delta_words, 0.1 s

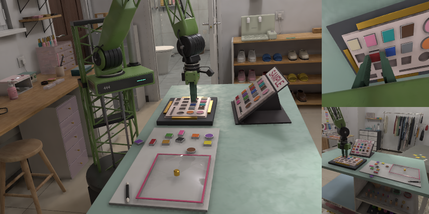R 102 458 1300, 0 100 0, -23 0 -97, 25. Base. Camera 495, -3 34 94, 100 10 0

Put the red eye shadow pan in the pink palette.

R left 1 down 5 tipaway 0 close 25 B500500500
